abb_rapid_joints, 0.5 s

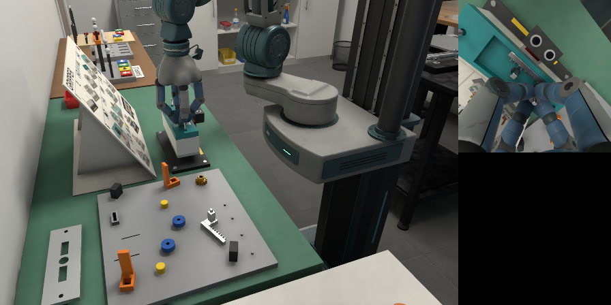R joints 64 -83 -3 128 0 54 -69, 400 -56 970, 1 0 -100, 3 100 0, 7, tips 0 -13 157, 13 0 157, 0 13 157, -13 0 158. Torso joints 590. Base. Camera 574 739 1359, -30 -80 -53, -93 36 -1
MoveAbsJ [63.6,-83.1,-2.9,127.8,0.2,54.3,-68.9], vmax, fine, tool0;
g_MoveTo 6.9;
Set_thumb [0.0,-12.7,157.1];
Set_index [12.8,0.0,157.1];
Set_middle [0.0,13.1,157.0];
Set_ring [-13.0,0.0,157.6];
Set_torso [590.4];
Set_base [0.0,0.0,0.0];

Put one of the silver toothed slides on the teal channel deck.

g_MoveTo 16.5;
Set_thumb [0.0,-17.5,157.1];
Set_index [17.2,0.0,157.3];
Set_middle [0.0,17.6,157.1];
Set_ring [-18.7,0.0,157.7];
